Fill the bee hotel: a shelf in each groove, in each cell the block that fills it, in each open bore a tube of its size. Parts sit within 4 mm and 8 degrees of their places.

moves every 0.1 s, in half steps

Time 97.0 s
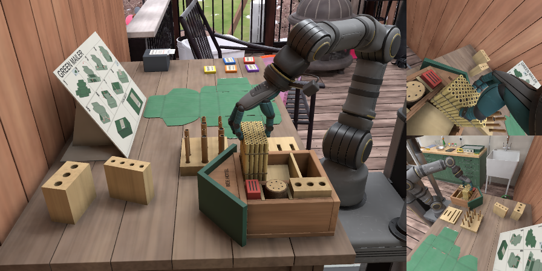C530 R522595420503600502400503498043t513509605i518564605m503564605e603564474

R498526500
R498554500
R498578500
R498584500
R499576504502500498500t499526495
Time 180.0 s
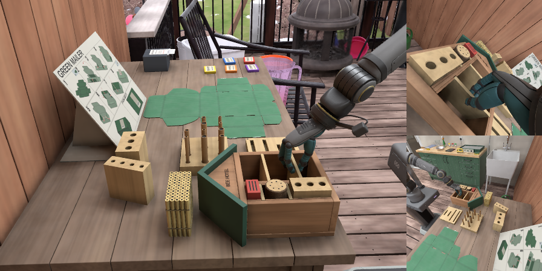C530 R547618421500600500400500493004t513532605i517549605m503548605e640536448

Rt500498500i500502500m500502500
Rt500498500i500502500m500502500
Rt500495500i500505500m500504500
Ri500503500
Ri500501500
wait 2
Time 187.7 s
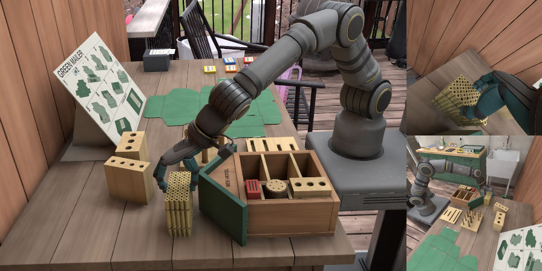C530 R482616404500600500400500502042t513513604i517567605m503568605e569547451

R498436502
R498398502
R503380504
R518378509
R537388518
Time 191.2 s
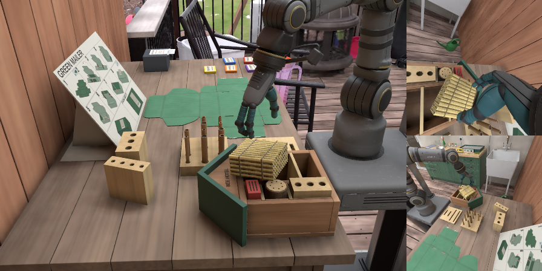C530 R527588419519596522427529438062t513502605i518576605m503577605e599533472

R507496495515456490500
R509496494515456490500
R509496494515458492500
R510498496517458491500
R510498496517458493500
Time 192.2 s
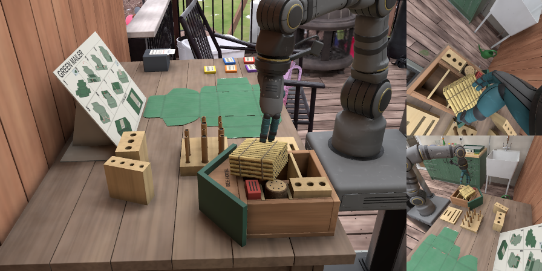C530 R531587417503584554481554418062t513502605i518576605m503577605e591534465

R512498496518458501500
R512498496518458501500
R512498498519458503500
R512500498517458503500
R512500498517456505500
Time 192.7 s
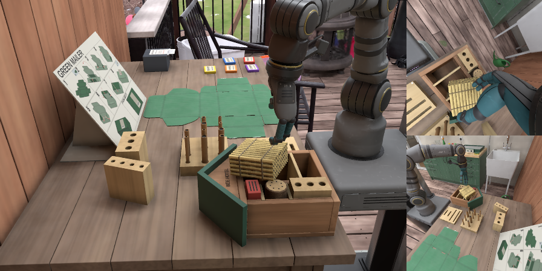C530 R532586416484576563504564423062t513502605i518576605m503577605e591535463

R512500498517458505500
R512500498517458507500
R512500498516458510500
R512500500516456510500
R514502500514456510500
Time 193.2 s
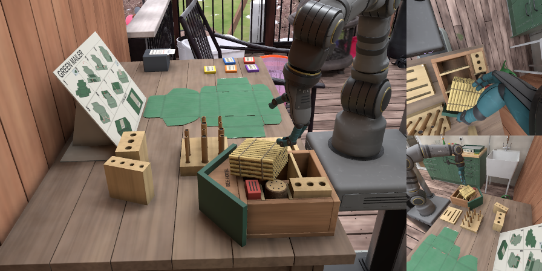C530 R535586416457566562525575438062t513502605i518576605m503577605e593534463

R512502500514458512500
R512504500512458512500
R512504502512458514500
R512504502512458514500
R512504502510456515500
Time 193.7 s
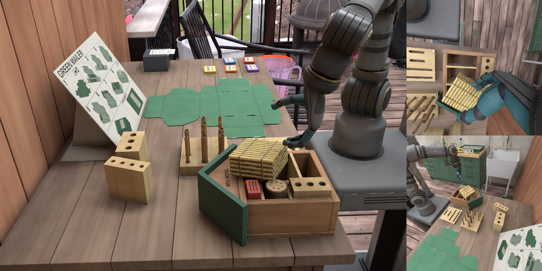C530 R537587415433554550535583456062t513502605i518576605m503577605e598533467

R512506502508458515500
R511508502508458515500
R512510502507458517500
R511512504507456517500
R511518504505458517500
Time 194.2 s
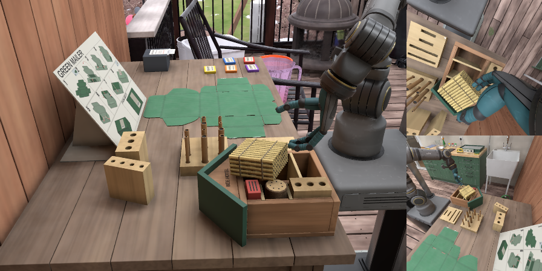C530 R539589414414542527535590474062t513502605i518576605m503577605e605533474

R509528505505462515500
R507550503502470512500
R502568502501480506500
R500574502
R500566502
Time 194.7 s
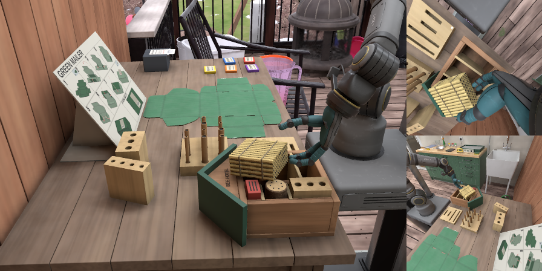C530 R540599414407534509532593483062t513502605i518576605m503577605e607533478

R500540502
R500518502500500500500
hold
R498500502
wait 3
R496500501
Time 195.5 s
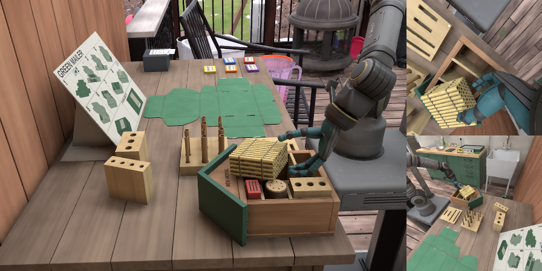C530 R540605414407534509532593483062t513502605i518576605m503577605e606533476

hold
hold
hold
R492504503
R487510504498498498500
R481512505
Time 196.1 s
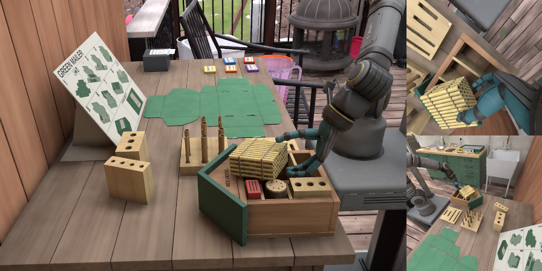C530 R539605414407535509533593483062t513502605i518576605m503577605e606533476

R477510506
R475508506
R474506504
R478506504
R480506503
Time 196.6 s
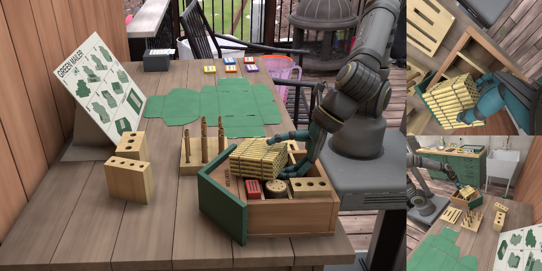C530 R535607415407536508534592482062t513502605i518576605m503576606e604533474

hold
hold
hold
Rt500502500i500497500m500497500
R498500502t500504500i500495500m500495500
Rt500504500i500495500m500495500
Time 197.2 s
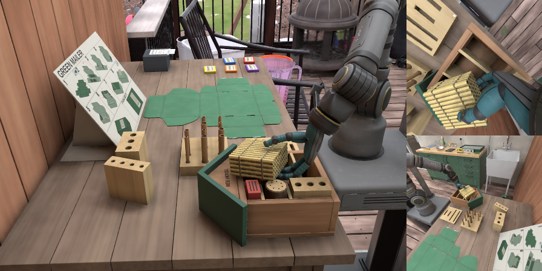C530 R533608415407535508533593482056t513504605i518573605m503573605e604533474

Rt500504500i500495500m500495500
Rt500504500i500495500m500495500
Rt500504500i500495500m500495500
Rt500504500i500495500m500495500
Rt499500500i500499500m500499500
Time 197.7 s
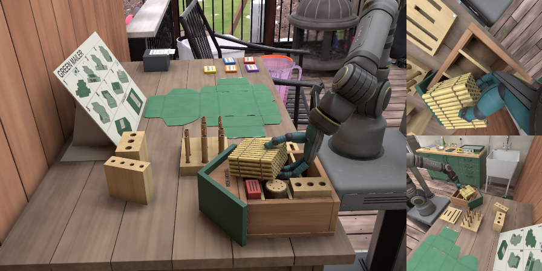C530 R533608415407535508533593482047t513508605i518567605m503568606e604533474

Rt500511499i500494499m500497499
Rt501523496i500487498m500493498
Rt503531493i499481496m500490497
hold
Rt503531492i499479495m500487497
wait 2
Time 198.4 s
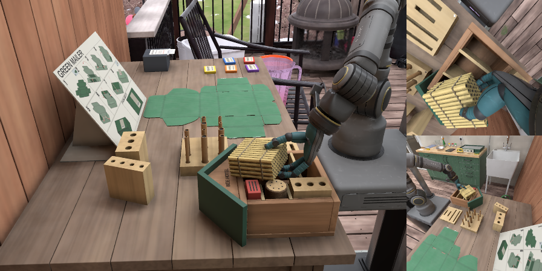C530 R533608415407535508533593482043t512510604i517565605m503566605e604533474

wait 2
R498494500
R498488500
R498480502
R498472502
R498464502
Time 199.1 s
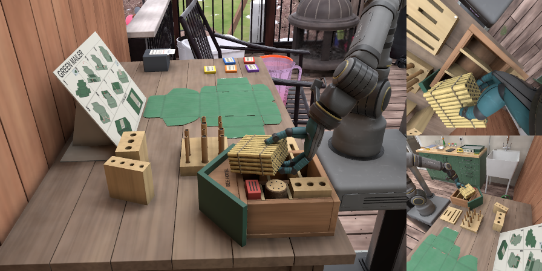C530 R533605415407535508533593482043t513510605i517565605m503566605e605533475

R500460502
R498456500
R498460502
R498466500
R498476502
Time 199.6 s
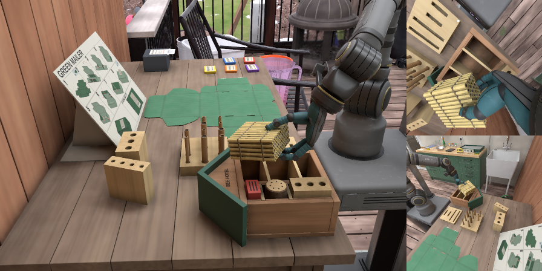C530 R533596415407535508533593482043t513510605i517565605m503566605e607533477

R498486502
hold
hold
hold
R491486497496510501500
R483474495490520502500t501531492m501489498
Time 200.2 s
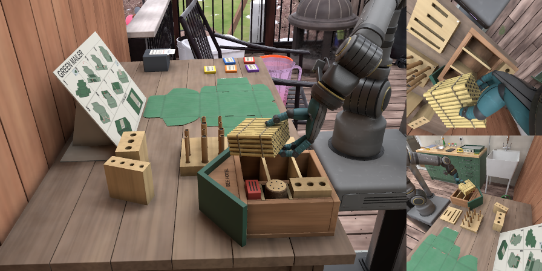C530 R533593415407535511533592480043t513510605i517565605m503566605e607533477

R474470492484530501500
R468472491478536502500
R466478491476540502500
R464480490476540504500
R464484490476540504500
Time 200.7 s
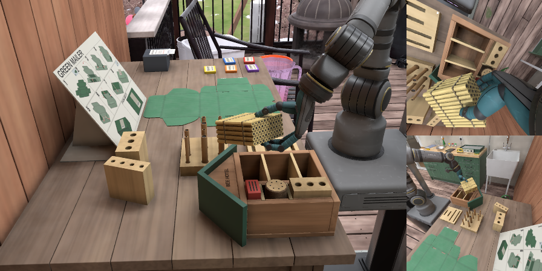C530 R527589413412537528524588460043t513510604i517565605m503566605e603533472

R464486490476540504500
R464488492476540504500
R464488492476540504500
R464488492475540506500
R464490492475540506500
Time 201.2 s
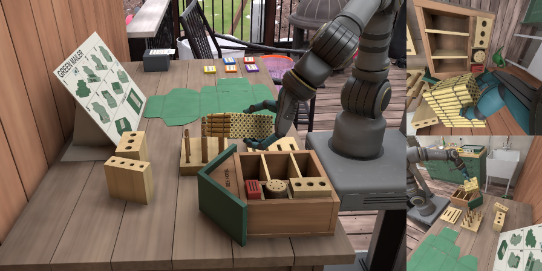C530 R519586411424542549503578438043t513510604i517565605m503566605e597533467

R462490492475540506500
R462492492475540506500
R462492492475540506500
R462494492475538506500
R462494492475538508500
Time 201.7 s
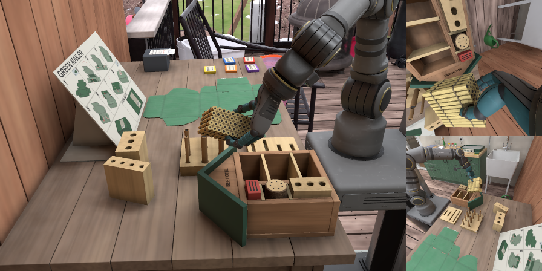C530 R511585409439550561479565427043t513510604i517565605m503566606e591535461

R462494492475538508500
R462496492475538508500
R463496494475538508500
R463498494475538508500
R465498494473538508500e484512474
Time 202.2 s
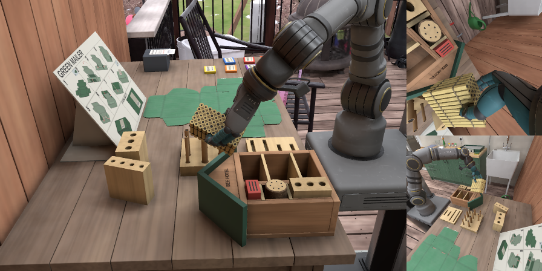C530 R504584408455559567453548426043t513510604i517565605m503566606e585538456

R463498494473538510500
R465500494473538510500
R463500496473538510500
R463502496474538512500
R463502496474536512500
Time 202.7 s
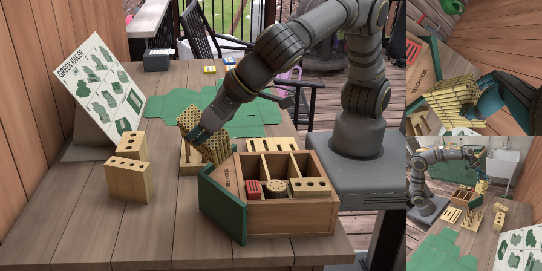C530 R496585406470570565429529436043t513510604i517565605m503566606e581541451

R463504496474536512500
R463506496474536512500
R465508496474536512500
R465512496472536513500
R465514496472534515500
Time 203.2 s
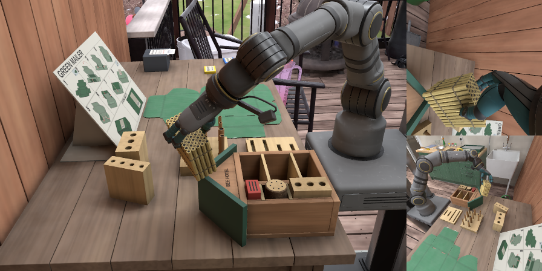C530 R488588404480580556412510454043t513510604i517565605m503566606e577545446

R463516496472534515500
R465518496472534515500
R465524496472534517500
R465530496472534517500
R465544498472534517500
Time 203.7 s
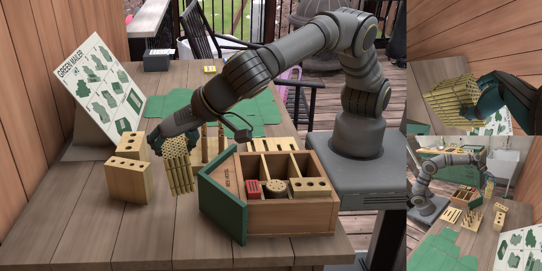C530 R481593402483588544403492479043t513510604i517565605m503566606e573549442

R467558497474530514500
R476584500480522511500
R484602499485514508500
R492600501493508505500
R498582500
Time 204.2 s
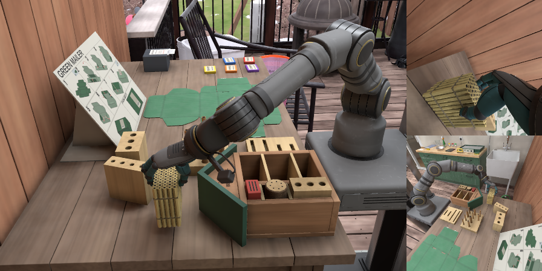C530 R476613401482592535402483494043t513510604i517565605m503566606e571554437

R501550504
hold
hold
hold
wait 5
R500500500500502502500
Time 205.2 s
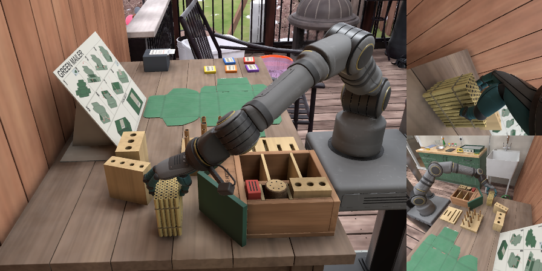C530 R477617402482592535402483494043t513510604i517565605m503566606e570556436

R500502498503504504500
R500508498503504504500
R500512502t501524495i500485497m500491498
R499510504t500508499i500495499m500497499
Rt500499500i500501500m500501500
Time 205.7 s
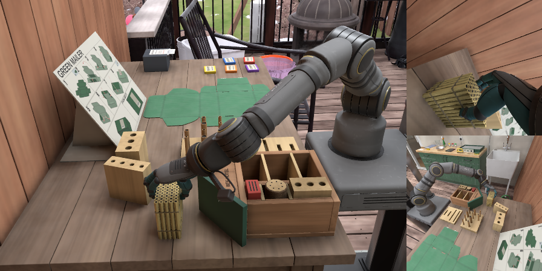C530 R477619401481591536402481496045t513509604i518566605m503567605e570557435

R500500502t500499500
Rt500499500i500502500m500502500
Rt500499500i500502500m500503500
Rt500495500i500506500m500506500
Rt500493500i500510500m500509500
Rt500495500i500507500m500506500
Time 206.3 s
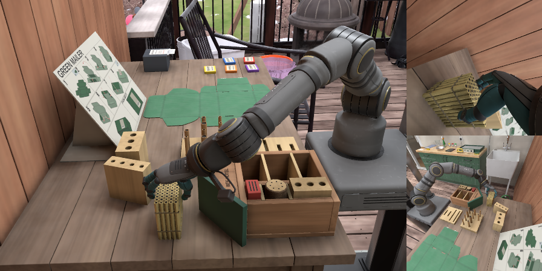C530 R477619401481591536402481496058t513503605i518573605m503574606e570557434

Rt500498500
hold
hold
R498496502491500495500t500501500
R499494504482500491500
R497490509471500484500
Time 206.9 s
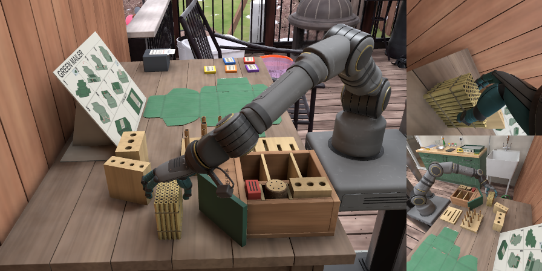C530 R477619401483593533401483497062t513502604i518576605m503577606e570556436

R497488509465500481500
R498486511462500480500
R497488509462500480500
R499488508467500483500
R499490506474500488500
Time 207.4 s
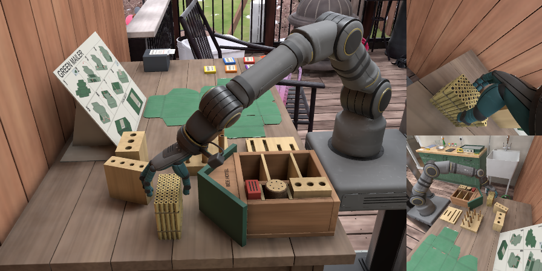C530 R477617402498600505400498499062t513502604i518576605m503577606e567551445

R499494504485500492500
hold
hold
Rt500503500i500497500m500497500
Rt500505500i500494500m500495500
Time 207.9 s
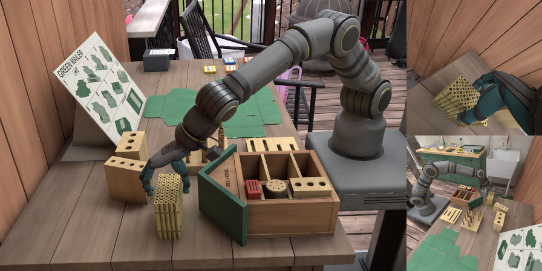C530 R477617402500600500400500499059t513503604i518575605m503575606e566551447

Rt500505500
Rt500505500i500495500m500495500
Rt500505500i500495500m500495500
Rt500504500i500495500m500495500
Rt500504500i500495500m500495500
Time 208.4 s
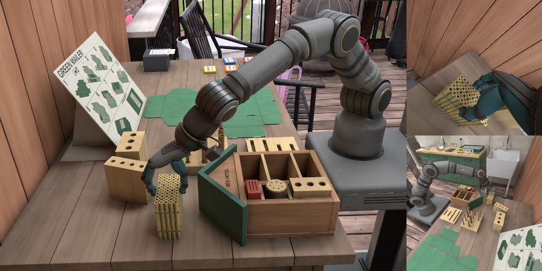C530 R477617402500600500400500499046t513509604i518568605m503568606e566551447

Rt500499500i501500500m500495500
Rt500509499i500495499m500497499
Rt501519497i500490498m500495498
Rt502527495i499485498m501493498
Ri499485498
Rt502526495i499483497m500490498
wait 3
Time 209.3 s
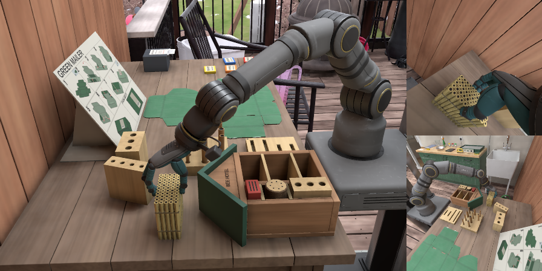C530 R477617402500600500400500499043t513511605i517566605m503566605e566551447

R501470504
R501440504
R500404502
R503386504
R511380506
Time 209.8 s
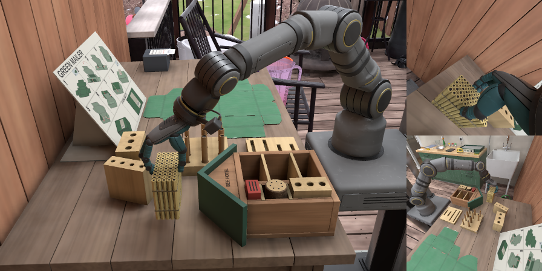C530 R477600402500600500400500500043t513511605i517566605m503566605e568549449

R529388514
R557408525500498498500
R585430535
R604454544
R613472548
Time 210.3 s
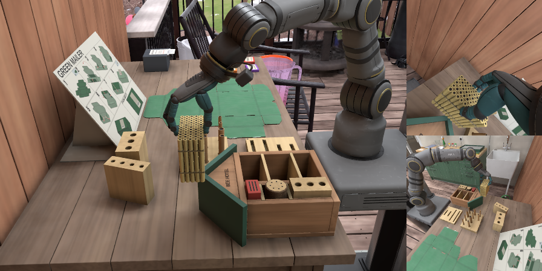C530 R492584408500600500400500499043t513511605i517566605m503566605e580539457

R617490550
R617504550
R616520550500498498500
R609530545
R585540537
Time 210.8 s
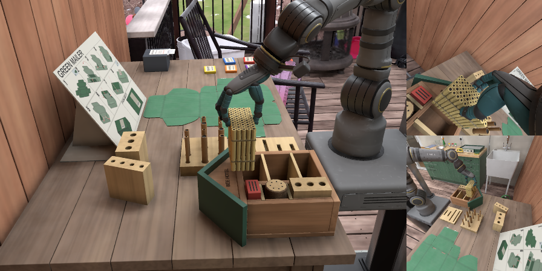C530 R518586418500600499400500498043t513511605i517566605m503566605e601533473

R555542526
R527532514
Rt501526494m501491498
hold
hold
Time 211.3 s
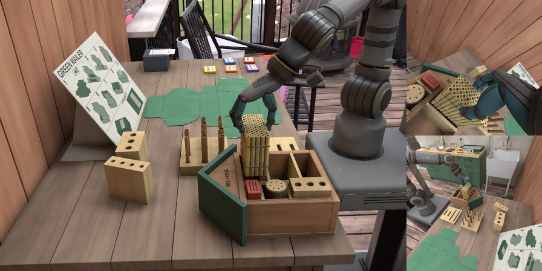C530 R523591420501600499400501498042t512511605i517566605m503566605e606533477

hold
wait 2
R498506500500502500500
R498514498
R498520498500502500500
R498520498
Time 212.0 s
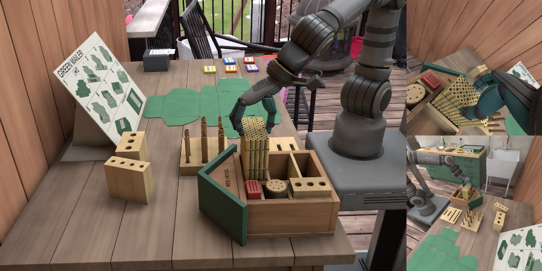C530 R523593420501600500400501499042t512511605i517566605m503566605e605533476

R498514500
hold
hold
hold
hold
hold
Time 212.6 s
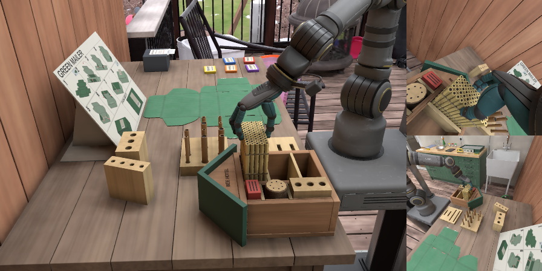C530 R523595420501600500400501499042t512511605i517566605m503566605e605533476

R498528502
R498556502
R498580502
R498584502
R498572502498500500500
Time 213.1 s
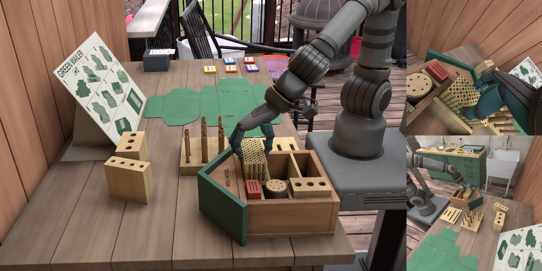C530 R522609420501600500400501499042t512511605i517566605m503566605e602533474

R498552502t501520497i500487498m500493499
R500528502t500507500i500496500m500498500
R502510502t500499500i500501500m500501500
Rt500499500i500501500m500501500
Rt500499500i500502500m500502500
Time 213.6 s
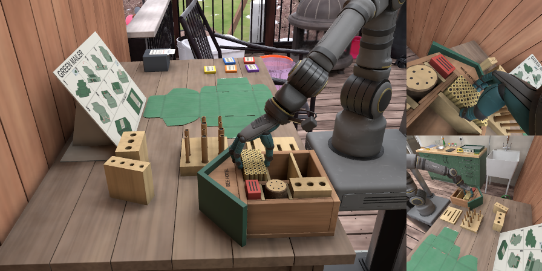C530 R523614420500600499400500499047t512509605i518568605m503568606e601533472

Rt500498500i500502500m500502500
Rt500495500i500505500m500505500
Rt500496500m500506500
Rt500498500
R498496502m500504499
R498476502t501501500
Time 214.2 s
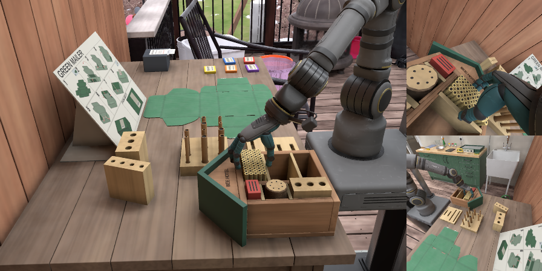C530 R523614420500600499400500499056t512505605i518573605m503574606e601533472

R494454503t501496500i500504500m500504500
R476448512t500492500i500509500m500507500
R449458522500502500500m500505500
R417474536
R394484546
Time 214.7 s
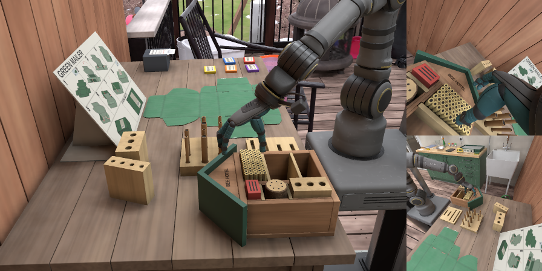C530 R515605423501600499400501500071t512498605i518581606m503581605e600533472

R381492552
R377496554
R377500554500502502500
R377502554
R377504554
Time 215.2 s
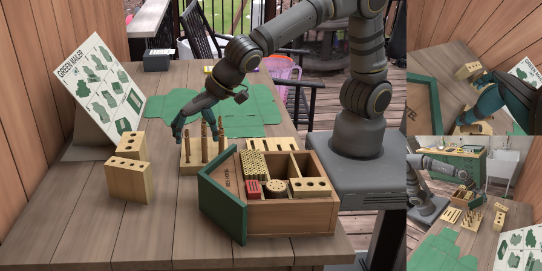C530 R492604433501600499400501500072t512497605i518582605m503581605e585536466

R377506554
R377508554500500502500
R377512554
R379516554500502502500
R385520551
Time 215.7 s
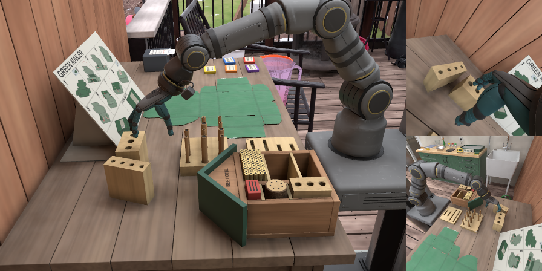C530 R462606446501600500400501501072t512497605i518582605m503581605e564546464

R405524542
R430526532
R460518517
hold
hold
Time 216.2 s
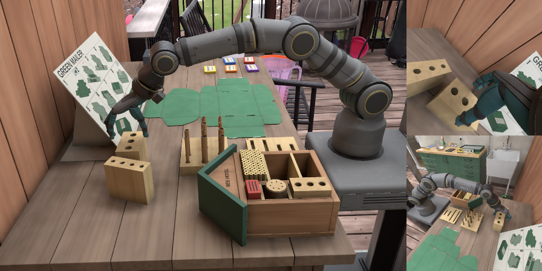C530 R448610452500600500400501501072t512497605i518582605m503581605e552558466

R500500502500500502500
hold
hold
R502510500
R504520499
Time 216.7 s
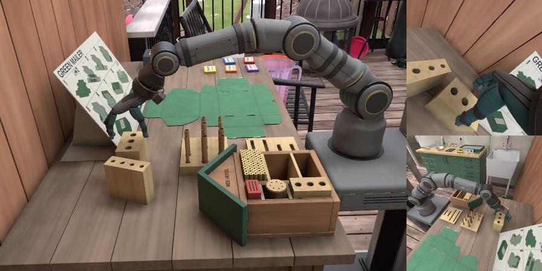C530 R448611452500600500400500501072t512497605i518582605m503581605e552557466

R504528499
R504526501
R502516502
hold
hold
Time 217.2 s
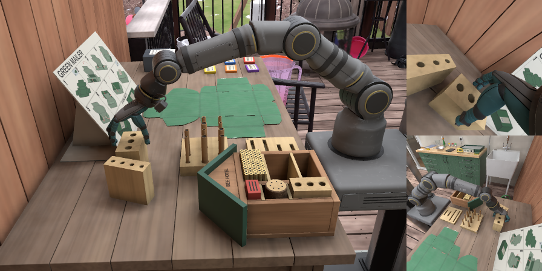C530 R449616452500600500400500501072t512497605i518582605m503581605e552557466

R500500502t501502500i500498500m500497500
Rt501504500i500496500m500495500
Rt500504500i500496500m500495500
Rt500504500i500496500m500495500
Rt500504500i500496500m500495500
Ri500496500m500495500
